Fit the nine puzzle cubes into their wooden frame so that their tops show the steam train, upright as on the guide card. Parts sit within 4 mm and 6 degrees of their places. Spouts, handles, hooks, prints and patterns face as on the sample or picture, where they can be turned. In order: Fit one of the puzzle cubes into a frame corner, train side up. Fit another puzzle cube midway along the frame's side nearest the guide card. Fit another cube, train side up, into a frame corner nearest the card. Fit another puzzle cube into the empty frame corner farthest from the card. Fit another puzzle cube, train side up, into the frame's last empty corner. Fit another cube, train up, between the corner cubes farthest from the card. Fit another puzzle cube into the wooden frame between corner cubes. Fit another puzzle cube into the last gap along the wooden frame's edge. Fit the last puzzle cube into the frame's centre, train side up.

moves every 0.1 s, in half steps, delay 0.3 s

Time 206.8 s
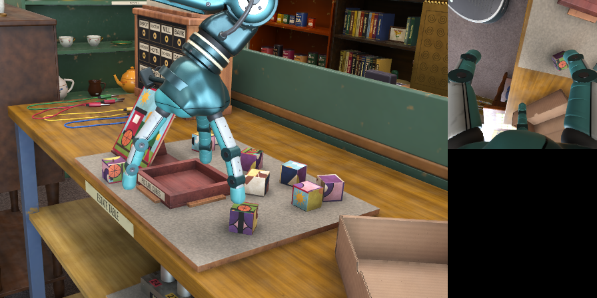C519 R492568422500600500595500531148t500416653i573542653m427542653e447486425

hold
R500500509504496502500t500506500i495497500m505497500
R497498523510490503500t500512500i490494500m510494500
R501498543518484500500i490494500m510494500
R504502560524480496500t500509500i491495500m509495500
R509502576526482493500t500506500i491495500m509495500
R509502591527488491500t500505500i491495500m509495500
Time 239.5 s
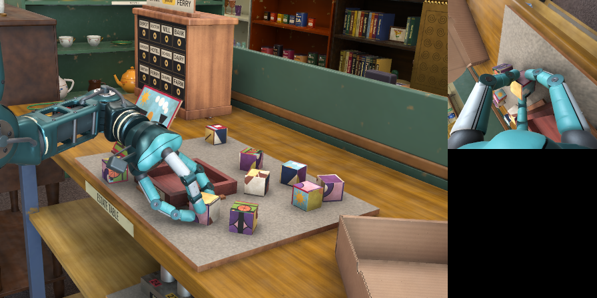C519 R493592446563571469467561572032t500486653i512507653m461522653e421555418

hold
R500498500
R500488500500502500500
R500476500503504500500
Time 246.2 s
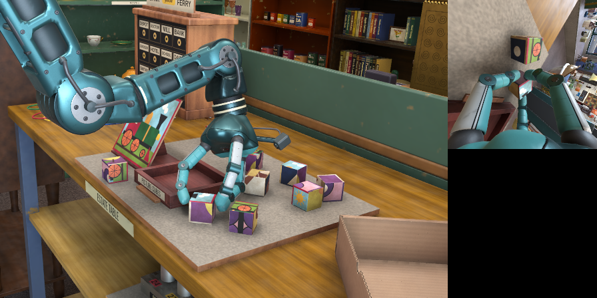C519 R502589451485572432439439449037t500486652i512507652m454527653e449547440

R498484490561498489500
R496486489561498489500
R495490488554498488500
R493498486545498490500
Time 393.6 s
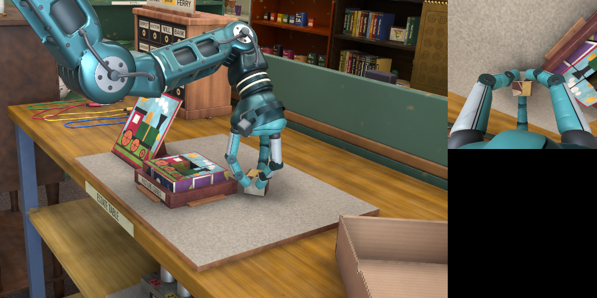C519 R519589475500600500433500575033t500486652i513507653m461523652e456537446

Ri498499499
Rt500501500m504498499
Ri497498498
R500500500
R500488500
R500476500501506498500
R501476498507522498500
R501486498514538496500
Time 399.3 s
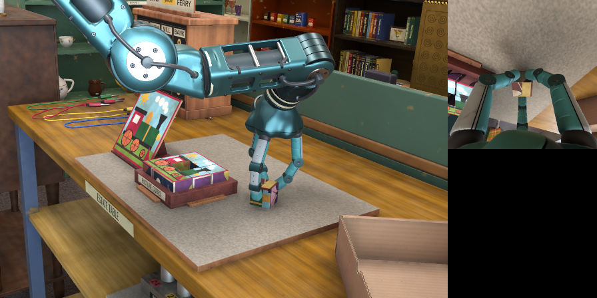C519 R525590472499600499554500416038t500486652i512507652m453527653e473530436

R500476497512530495500
R498480493521544494500
R497484487526552493500
R500488484529556493500
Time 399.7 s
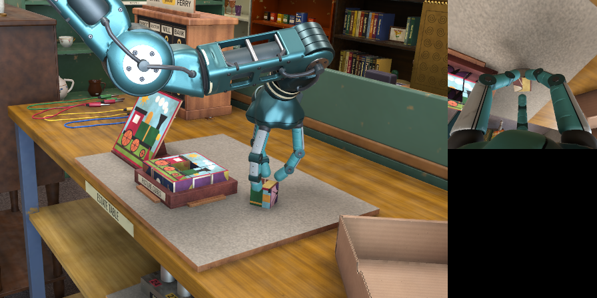C519 R525585473501600502548501412038t500486652i513507652m453527653e472531436

R500492484531556497500
R499494486533556498500
R499494486533556501500
R500496484535554505500
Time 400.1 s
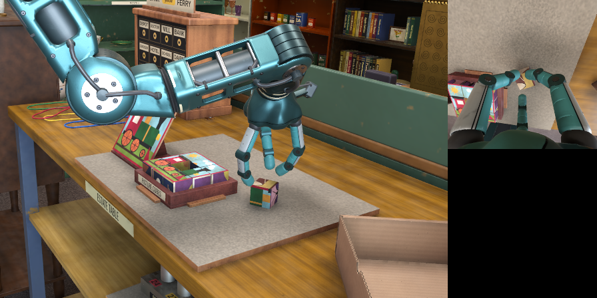C519 R526582471509598519513518402038t500486652i513507652m453527653e461539428

R500496484536552507500
R500496484536550509500
R501498483539550512500
R500498482540548515500
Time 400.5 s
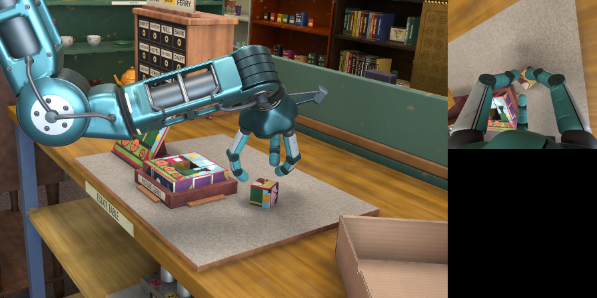C519 R526580468518591537474541413038t500486652i513507652m453527653e448545422

R500500482540546515500
R500504484535540514500
R501510490530530514500
R499516494519518511500
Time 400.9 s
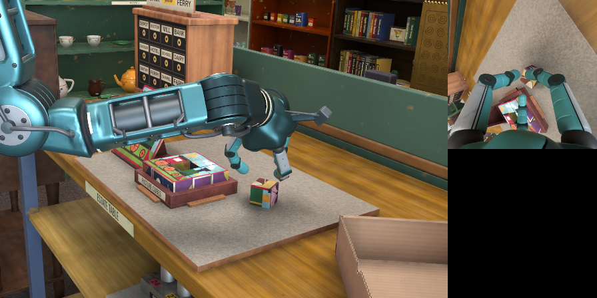C519 R526579465526580554442558443038t500486652i513507652m453527653e436548419

R500518500509510505500
R500512500
hold
hold
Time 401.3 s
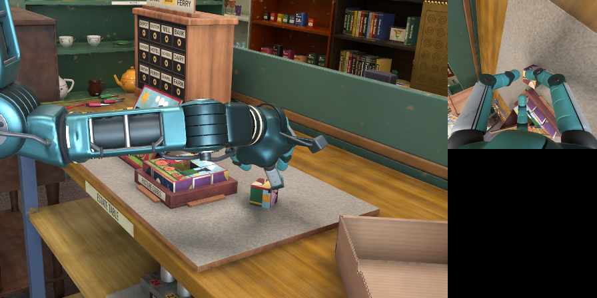C519 R526581463531571563428561467038t500486652i513507652m453527653e430549419

hold
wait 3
R500506503
R501514506503502500500
R502522504
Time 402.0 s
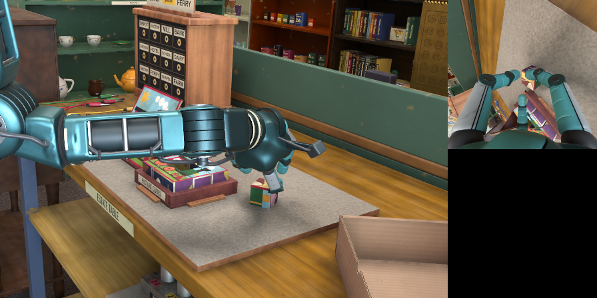C519 R526582463532571563428561467038t500486652i513507652m453527653e429549419

R502526501
R500526500
R500528500
R500524500
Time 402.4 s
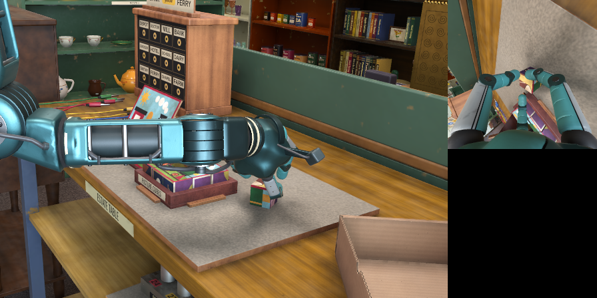C519 R526585464532570563427561469038t500486652i513507652m453527653e429549419

R500518500
hold
R500504500
hold
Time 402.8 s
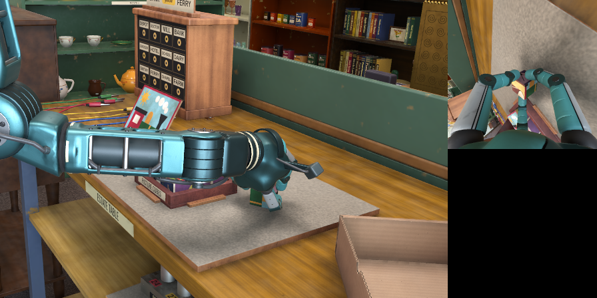C519 R526591464532570563427561469038t500486652i513507652m453527653e430549419

hold
Rm507496499
hold
Rm507496500
Rm505497500
Rm505497500
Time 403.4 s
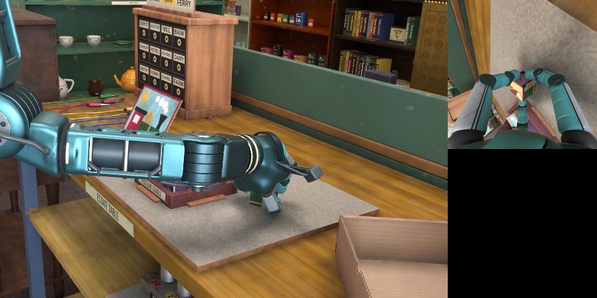C519 R526592464532570563427561469037t500486652i513507652m454526653e430549419

Rm505497500
Ri499499501m505497500
Ri498499501
Ri497498500
Rt500501500
hold
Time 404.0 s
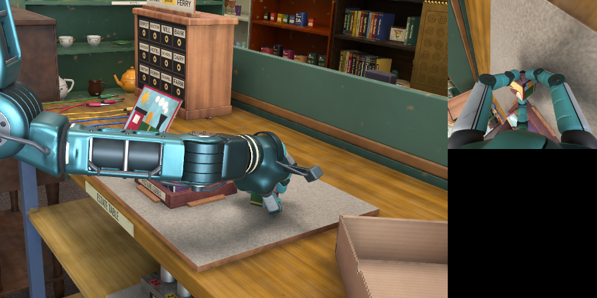C519 R526592464532570563427561469032t500486653i513507653m461522653e430549419

hold
R500486500
R500472500497498497500
R499470502486492488500
R497476503474484478500
R496478507463478472500
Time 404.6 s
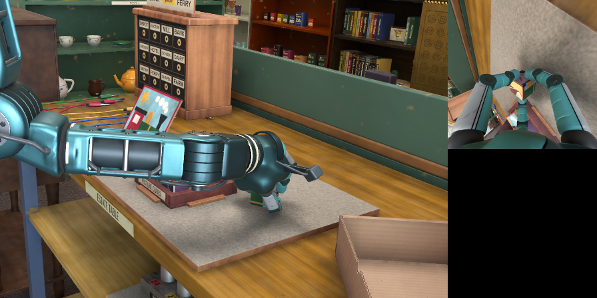C519 R526591464532570563427561469032t500486653i512507653m461522653e430549419

R497480510456474469500
R497482513452472470500
R496484515451470472500
R496486515449470473500
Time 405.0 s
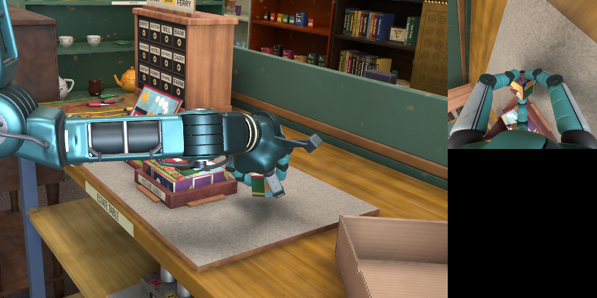C519 R526585464536576554440563451032t500486653i512507653m461522653e429549419

R494490513450470476500
R494492516450468479500
R493494518449468481500
R495500519447468482500
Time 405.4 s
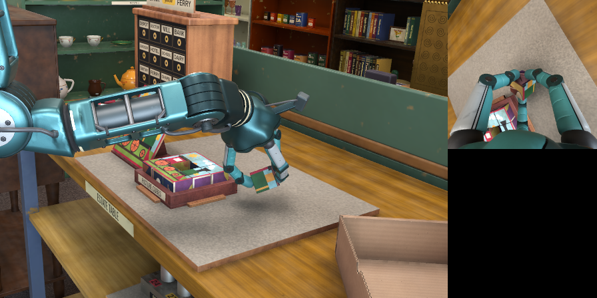C519 R526582466544583533466550420032t500486653i512507653m461522653e430549420

R494506516446468486500
R496510515446470489500
R496510515445470491500
R496512515444470492500
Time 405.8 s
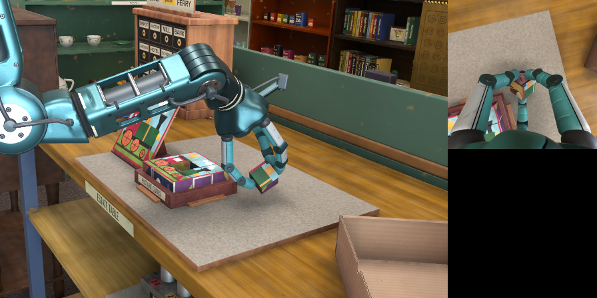C519 R524581469552585512493518402032t500486653i512507653m461522653e433549423

R494516513444470495500
R495518512444472498500
R497520510448476501500
R498522506457482501500
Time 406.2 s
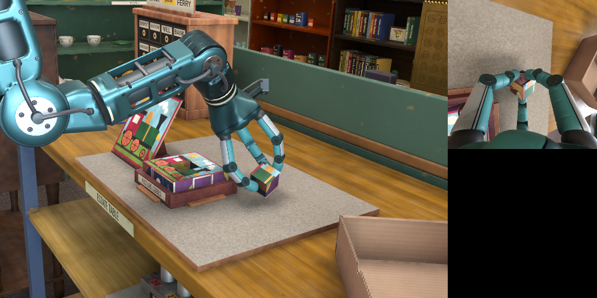C519 R524583472558581490515478404032t500486653i512507653m461522653e437548428

R500522503470486501500
R500522500
R498522499496498502500
R498516499
